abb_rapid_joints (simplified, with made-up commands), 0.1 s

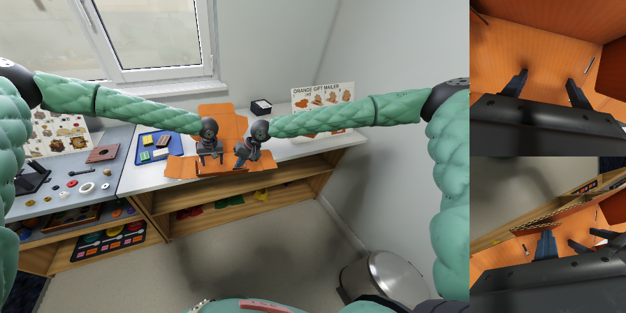R joints 99 43 -115 119 98 -45 64, 644 -46 818, -4 45 -89, -7 89 45, 0. L joints 104 32 -121 112 88 -63 83, 700 72 795, 7 0 -100, -8 100 0, 76. Torso joints 581. Base. Camera 144 -6 1345, 73 -4 -68, -6 -100 0
T_ROB_R: MoveAbsJ [98.6,42.7,-114.7,118.7,98.1,-45.4,64.3], v10, fine, tool0;
T_ROB_R: g_MoveTo 0.0;
T_ROB_L: MoveAbsJ [103.8,31.8,-120.8,112.1,87.8,-63.3,83.1], v10, fine, tool0;
T_ROB_L: g_MoveTo 76.2;
Set_torso [580.5];
Set_base [0.0,0.0,0.0];

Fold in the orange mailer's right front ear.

T_ROB_R: MoveAbsJ [98.6,42.8,-114.7,118.7,98.1,-45.4,64.2], v20, fine, tool0;
T_ROB_R: g_MoveTo 0.4;
T_ROB_L: MoveAbsJ [103.2,31.8,-121.1,112.1,86.8,-62.5,83.4], v40, fine, tool0;
T_ROB_L: g_MoveTo 76.0;
Set_torso [579.7];
Set_base [-0.1,0.0,0.0];
